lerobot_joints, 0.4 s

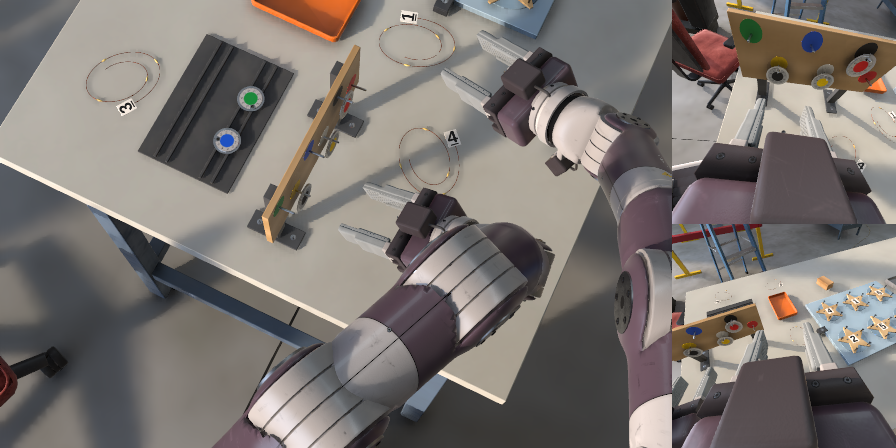R joints -7 31 50 56 -76 -43 38, 630 27 1072, 53 73 -43, 84 -53 13, 52. L joints -37 56 24 80 118 -69 -21, 459 119 955, 27 83 -48, 95 -32 -1, 52. Torso joints 797. Base. Camera 70 77 2160, 29 6 -95, 20 -98 0
{"right_j1.pos": -6.7, "right_j2.pos": 31.1, "right_j3.pos": 50.3, "right_j4.pos": 56.3, "right_j5.pos": -76.2, "right_j6.pos": -43.3, "right_j7.pos": 38.1, "right_grip.pos": 55, "left_j1.pos": -37.3, "left_j2.pos": 55.6, "left_j3.pos": 23.5, "left_j4.pos": 80.3, "left_j5.pos": 117.8, "left_j6.pos": -69.5, "left_j7.pos": -21.0, "left_grip.pos": 55, "t1.pos": 796.6, "forward.pos": 0.0, "left.pos": 0.0, "turn_left.pos": 0.0}

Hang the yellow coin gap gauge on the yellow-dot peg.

{"right_j1.pos": -7.4, "right_j2.pos": 46.9, "right_j3.pos": 39.3, "right_j4.pos": 49.9, "right_j5.pos": -93.0, "right_j6.pos": -53.6, "right_j7.pos": 49.8, "right_grip.pos": 55, "left_j1.pos": -34.8, "left_j2.pos": 59.4, "left_j3.pos": 23.0, "left_j4.pos": 77.1, "left_j5.pos": 118.1, "left_j6.pos": -70.7, "left_j7.pos": -20.5, "left_grip.pos": 55, "t1.pos": 796.6, "forward.pos": 0.0, "left.pos": 0.0, "turn_left.pos": 0.0}
